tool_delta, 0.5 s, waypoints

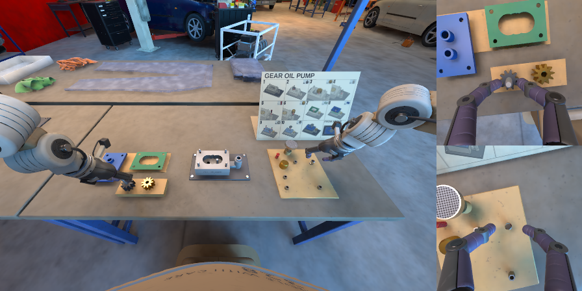R 392 460 348, 9 94 34, 97 0 -25, 44, tips 0 -31 146, 0 30 147. L -322 438 240, 2 96 29, 100 0 -8, 24, tips 0 21 146, 0 -20 147. Base. Head 0 48. Camera 517, 0 75 67, 100 0 0

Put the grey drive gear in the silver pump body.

R500500500500500500501t500500499i500500500 L500500500500500500476t500490500i500510500 B500500500
